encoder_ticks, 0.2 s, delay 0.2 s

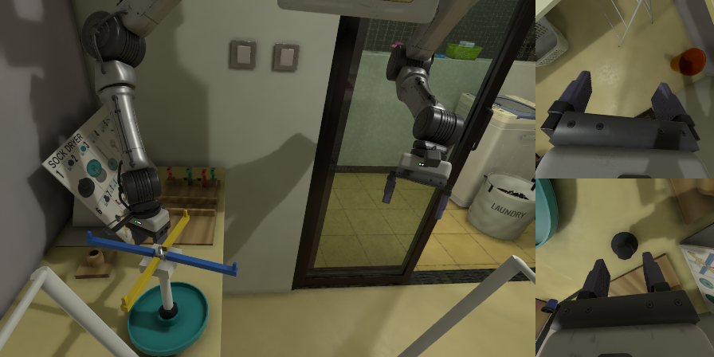R joints 15 51 -76 77 44 -38 -125, 263 -394 73, 0 0 -100, -21 -98 0, 52. L joints -46 -6 0 131 7 -56 146, 196 198 274, 48 -12 -87, -42 -90 -11, 94. Torso joints 758. Base. Camera 777 -31 645, -84 -13 -53, -20 98 8
2217,2623,1183,2923,2544,1611,629,52,1520,1984,2051,3538,2124,1409,3710,94,758,0,0,2048

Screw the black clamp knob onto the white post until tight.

2217,2609,1181,2898,2546,1622,621,52,1520,1985,2052,3539,2125,1409,3710,94,758,0,0,2048
